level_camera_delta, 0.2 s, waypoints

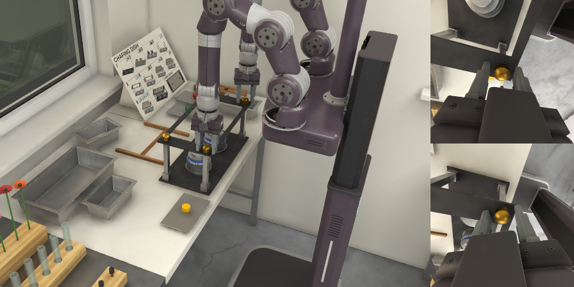R 152 891 1660, 1 100 -1, 100 -1 4, 44. L 7 893 1316, 1 100 1, 95 0 -30, 44. Base. Camera 1861, 2 55 83, 100 -4 0

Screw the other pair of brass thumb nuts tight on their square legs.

R500500500500464500500 L499500500499464501500 B500500500
